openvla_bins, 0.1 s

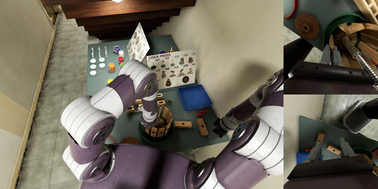R 410 218 765, 0 57 82, -76 53 -37, 60. L 39 185 813, -1 57 82, 74 -55 39, 11. Base. Camera 970, 0 -57 -82

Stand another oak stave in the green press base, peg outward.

128 128 128 128 128 128 161 127 127 128 128 128 128 76 128 128 128
